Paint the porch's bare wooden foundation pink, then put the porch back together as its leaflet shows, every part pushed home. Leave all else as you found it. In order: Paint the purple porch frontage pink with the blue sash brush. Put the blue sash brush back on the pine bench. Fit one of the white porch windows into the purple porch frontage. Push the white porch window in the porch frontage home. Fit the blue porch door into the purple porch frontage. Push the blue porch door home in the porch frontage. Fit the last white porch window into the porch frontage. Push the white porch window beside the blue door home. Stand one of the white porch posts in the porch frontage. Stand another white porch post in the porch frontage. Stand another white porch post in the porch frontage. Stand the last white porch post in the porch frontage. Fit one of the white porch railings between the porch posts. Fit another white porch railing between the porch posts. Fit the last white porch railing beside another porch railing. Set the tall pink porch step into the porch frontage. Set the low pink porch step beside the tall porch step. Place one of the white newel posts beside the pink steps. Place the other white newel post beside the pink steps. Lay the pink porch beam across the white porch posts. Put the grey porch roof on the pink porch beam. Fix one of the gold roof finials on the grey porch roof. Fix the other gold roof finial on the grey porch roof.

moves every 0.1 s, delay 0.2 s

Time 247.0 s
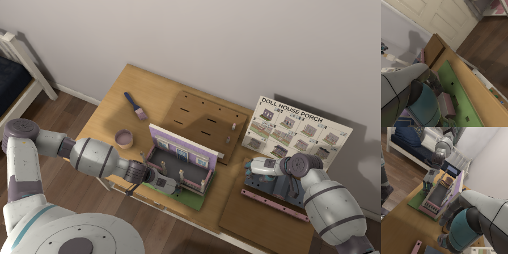C563 R564794342499600500410499543019t521539653i533578655m509577654e613717227 L474850350517593533409502541046t521488653i521397654m509446592e338758368

Rt500471503i497533503m498478471
Rt501461500i494541499m499477451 Lm500500501
Rt501463497i492533496m500490457
Rt501475496i493518495m501500472
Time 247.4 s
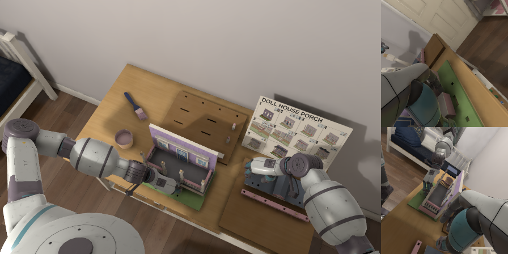C563 R564794342499600500410499543043t521518656i531604658m507559633e613717227 L474850350517593533409502541046t521488653i521397654m509446592e338758368

Rt500488497i494507497m501501488
Rm501500494
hold
R498502503501499499500t500503501i500496501 L500496500e501494503
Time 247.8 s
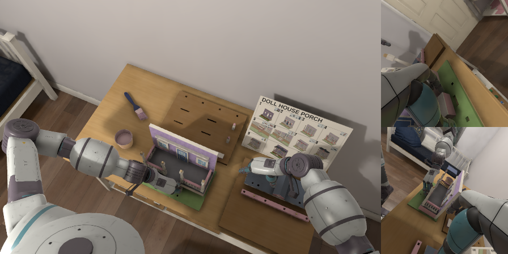C563 R564794342499600500410499543083t522487652i522626654m508554594e613717227 L474850350517593533409502541046t521488653i521397654m509446593e338758368

R495505509502500498500t500507502i500493501 L500489500
R490512519504500498500t500510501i500491500 L500482500
R485521529505500498500t499511501i499493499 L499479500499500500500
R481527536506500497500t500510499i500496498 L491477502497499500500
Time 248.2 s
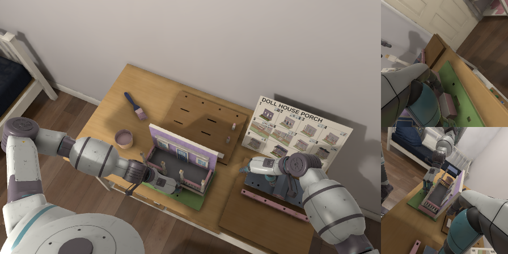C563 R563796345501600502410500543074t522491653i522617656m509554593e613717231 L474847350517593533409502541046t521488653i521397654m509446593e338755369

R479529540507501497500t500510499i500495499 L478476505496497500500
R477530539507501497500t500509500i500497500e496504543 L465476508495496500500
R475531537506500498500t500504500i500495500e494505545 L456476508495497500500
R473531535506500498500t500501500i500499500e492508545 L452477510495497500500
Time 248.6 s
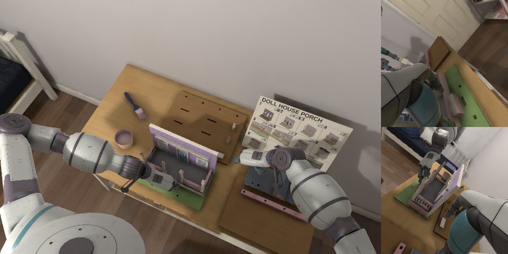C563 R554809363505599511410500544055t522507653i521609655m509554593e613719249 L466836351516594529408504538046t521488653i521397654m509446593e328745367

R472534533505500498500t500504500i500495500m500500499e491511543 L450480513494496500500
R473537531505500498500t500501500i500499500m500500499e489513543 L450482515494496500500
R473538530504501499500t500503500i500498500e487514542 L451482517494496500500e459471462
R474538528504501499500t500501500m500500501e485516540 L451483519494496500500e460483456
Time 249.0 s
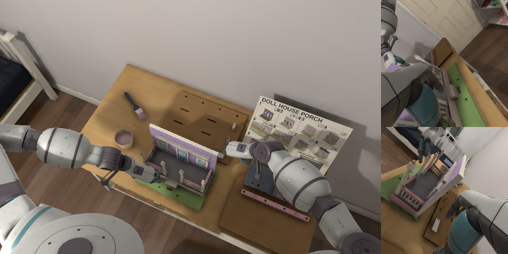C563 R544821376508598516410500543050t522510653i521605655m509554593e609723268 L447828355516596524406507533046t521488653i521397654m509446593e309728354

R476537525504500499500e485517536 L450485521493496500500
R481533519e487515529 L451486524493496499500
R488526511503500499500 L453488528493495498500
R495515506 L456489533492495497500
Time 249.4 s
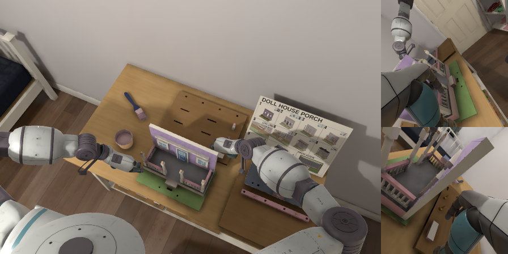C563 R533837387509598520410499544048t522511653i521605655m509554593e602730284 L426821363516597516404511527046t521488653i521397654m509446593e293723335

R499506502 L459491537491495497500
R500502500 L464495541491495496500
L469498543491495496500
L477501539492495496500
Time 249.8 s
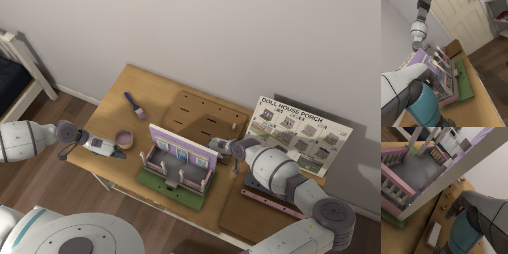C563 R531843389510597522410499544048t522511653i521605655m509554593e601732286 L407816379521598505404520517046t521488653i521397654m509446593e287723325

L486504528494497497500
L493505516497498499500
L497502506
hold
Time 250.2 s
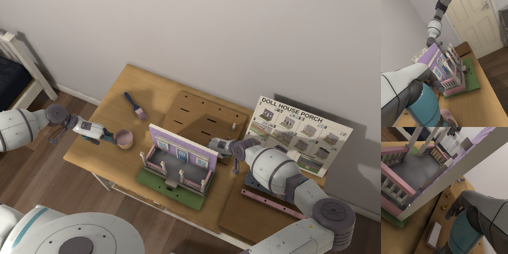C563 R531843390510597522410499544048t522511653i521605655m509554593e601732286 L400817391526596497404526511046t521488653i521397654m509446593e289724328

L500500499
hold
hold
R500509500
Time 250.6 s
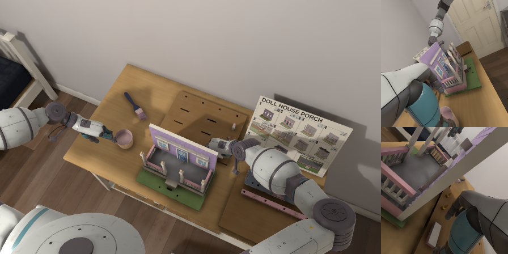C563 R531843389510597522410499544048t522511653i521605655m509554593e601732286 L400817391526597497404526510046t521488653i521397654m509446593e289724328

R500517500t500502500i500499500
R500519499t500501500
R501514500t500505500i500495500m500500498
R500508500t500501500i500499500m500500499
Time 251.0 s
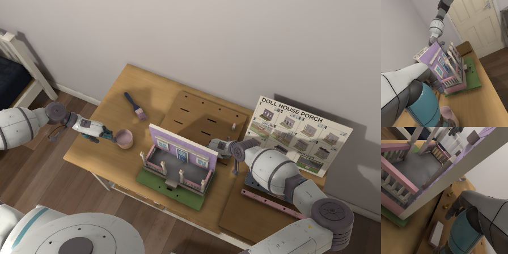C563 R531848389510597522410499544047t522512653i521604655m509554593e600735287 L400817391526597497404526510046t521488653i521397654m509446593e289724328

Rt500502500i500498500
Rm500500501
hold
Rt500505500i500496500
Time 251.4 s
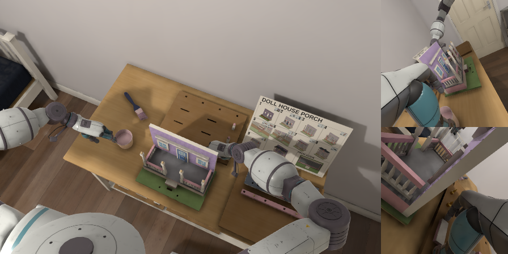C563 R531851389510597522410499544044t522514653i521602655m509554592e600737287 L400817391526597497404526510046t521488653i521397654m509446593e289724328

Ri500495500
Rt500505500i500495500
Rt500504500i500495500
Rt500504500i500495500
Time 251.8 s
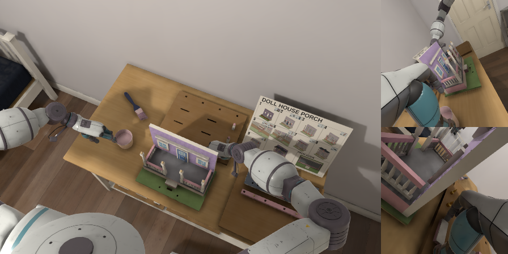C563 R531851389510597522410499544039t521517653i522597655m509554593e600736287 L400817391526597497404526510046t521488653i521397654m509446593e289724328

Rt500504500i500499500
Rt500502500i500497500
Rt501507499i501492499m500500497
Rt502512499i502486498m500499496
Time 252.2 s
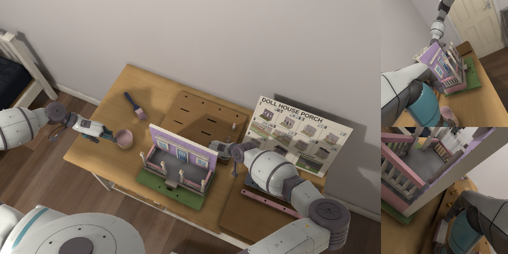C563 R531851389510597522410499544035t521519653i521595655m509554593e600736287 L400817391526597497404526510046t521488653i521397654m509446593e289724328

Rt502514498i502485497m500500496
R500496500t501515498i502484498m500500496
R500491500i502485498m500500496e501493499
R501486500m500500496e502490499
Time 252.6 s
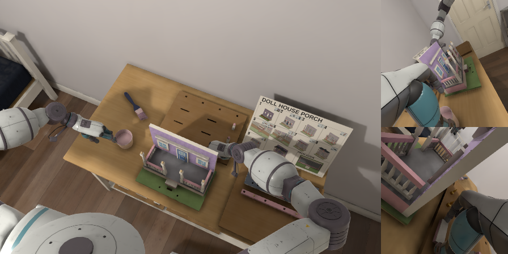C563 R531850389510597522410499544033t521520653i522593654m509554589e600736287 L400817391526597497404526510046t521488653i521397654m509446593e289724328

R500486500m500500496e502491498
R500492499e501496499
R500496501m500500496e500498500
hold
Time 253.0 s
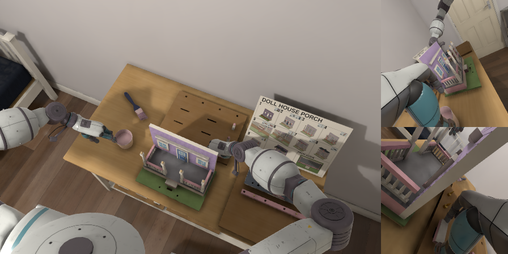C563 R531845389510597522410499544033t521520653i522593655m509554583e601733286 L400817391526597497404526510046t521488653i521397654m509446593e289724328

hold
R500490501499499502500m500501498
R499479501498497504500
R496466501497495506500
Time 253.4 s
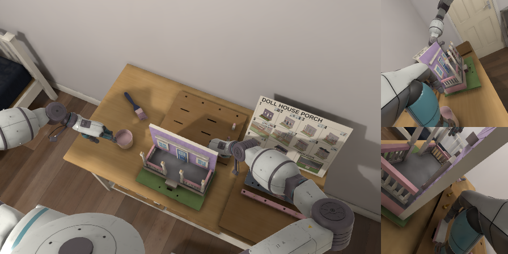C563 R531845389510597522410499544033t521520653i522593655m509554580e601733286 L400817391526597497404526510046t521488653i521397654m509446593e289724328

R492457501497495506500e504493494
R487450503497496506500e502485498
R483448502497496505500e501482501
R481448501497497504500e501481502
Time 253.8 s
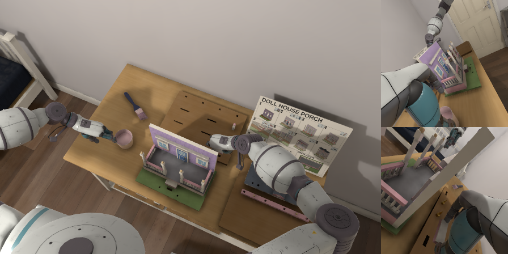C563 R528829390501598519408493538034t521520653i522593655m509555579e603730283 L400817391526597497404526510046t521488653i521397654m509446593e289724328

R479451499497497503500e500481503
R476450498498498503500e499479503
R474450496499498502500e499477503
R472455493499498502500e498479504
